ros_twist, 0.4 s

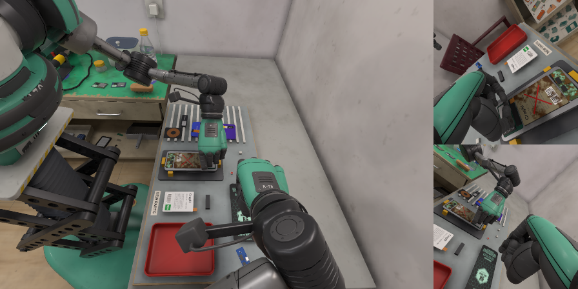R 533 -145 181, 0 26 -97, 1 97 26, 0, tips 21 44 81, 18 47 124, 6 44 74, -10 40 66, -22 38 60. L 462 16 52, 0 -4 -100, -1 100 -4, 1, tips 17 -34 106, 19 -57 107, 6 -43 69, -10 -41 62, -22 -39 56. Base. Camera 457 -335 538, 6 65 -75, 100 -2 6

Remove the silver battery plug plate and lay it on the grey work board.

right_twist: {linear: {x: 0.000, y: 0.000, z: 0.000}, angular: {x: 0.00, y: 0.00, z: 0.00}}
right_gripper: {position: 0.000}
right_thumb: {thumb_x: 0.000, thumb_y: 0.000, thumb_z: 0.000}
right_index: {index_x: 0.000, index_y: 0.000, index_z: 0.000}
right_middle: {middle_x: 0.000, middle_y: 0.000, middle_z: 0.000}
right_ring: {ring_x: 0.000, ring_y: 0.000, ring_z: 0.000}
right_little: {little_x: 0.000, little_y: 0.000, little_z: 0.000}
left_twist: {linear: {x: 0.083, y: 0.153, z: 0.010}, angular: {x: 0.00, y: 0.02, z: -0.09}}
left_gripper: {position: 0.000}
left_thumb: {thumb_x: 0.000, thumb_y: 0.000, thumb_z: 0.000}
left_index: {index_x: 0.000, index_y: 0.000, index_z: 0.000}
left_middle: {middle_x: 0.000, middle_y: -0.001, middle_z: -0.006}
left_ring: {ring_x: 0.000, ring_y: -0.002, ring_z: -0.002}
left_little: {little_x: 0.000, little_y: -0.001, little_z: -0.003}
cmd_vel: {linear: {x: 0.000, y: 0.000}, angular: {z: 0.000}}
